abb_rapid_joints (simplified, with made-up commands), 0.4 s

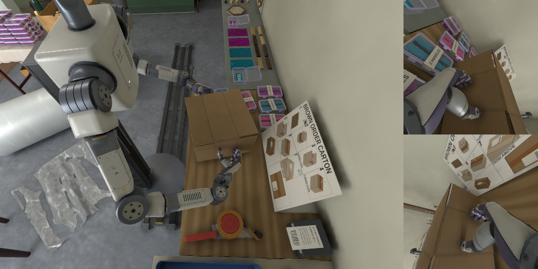R joints 7 40 -28 74 137 -49 -5, 484 -191 925, -12 99 0, 93 11 -34, 67, tips 15 8 124, 21 92 125, 4 88 125, -12 90 121, -27 90 109. L joints -15 27 -11 93 115 -34 5, 437 143 922, 13 -99 -1, -93 -13 34, 66, tips 12 -6 124, 21 -85 125, 4 -88 125, -12 -90 122, -28 -92 108. Torso joints 853. Base. Camera 356 -630 1719, 2 56 -82, 99 -10 -5
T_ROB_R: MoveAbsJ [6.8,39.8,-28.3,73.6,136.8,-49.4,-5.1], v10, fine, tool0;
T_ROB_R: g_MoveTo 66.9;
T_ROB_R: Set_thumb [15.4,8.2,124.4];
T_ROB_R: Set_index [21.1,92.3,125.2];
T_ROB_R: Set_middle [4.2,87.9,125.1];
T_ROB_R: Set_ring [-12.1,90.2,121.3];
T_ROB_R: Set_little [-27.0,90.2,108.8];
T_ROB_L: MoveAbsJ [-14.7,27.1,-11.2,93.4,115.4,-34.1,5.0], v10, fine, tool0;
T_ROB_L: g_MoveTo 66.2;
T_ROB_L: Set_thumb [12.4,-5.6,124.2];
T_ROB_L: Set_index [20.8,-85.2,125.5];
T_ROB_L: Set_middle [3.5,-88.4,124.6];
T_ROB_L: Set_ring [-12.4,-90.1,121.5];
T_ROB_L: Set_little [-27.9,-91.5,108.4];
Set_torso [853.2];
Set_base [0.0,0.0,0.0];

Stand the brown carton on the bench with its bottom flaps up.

T_ROB_R: MoveAbsJ [5.7,40.8,-27.6,75.0,137.0,-48.0,-3.8], v20, fine, tool0;
T_ROB_R: g_MoveTo 63.9;
T_ROB_R: Set_thumb [15.1,8.2,124.4];
T_ROB_R: Set_index [21.2,88.7,125.4];
T_ROB_R: Set_middle [4.2,86.3,125.1];
T_ROB_R: Set_ring [-12.1,84.2,121.3];
T_ROB_R: Set_little [-27.5,87.7,108.8];
T_ROB_L: MoveAbsJ [-11.8,28.0,-14.7,93.7,112.9,-31.9,9.6], v40, fine, tool0;
T_ROB_L: g_MoveTo 71.8;
T_ROB_L: Set_thumb [16.5,-1.9,124.3];
T_ROB_L: Set_index [20.8,-89.5,125.5];
T_ROB_L: Set_middle [3.8,-89.9,125.3];
T_ROB_L: Set_ring [-12.3,-90.1,121.6];
T_ROB_L: Set_little [-27.8,-91.5,108.7];
Set_base [-0.1,0.1,0.0];
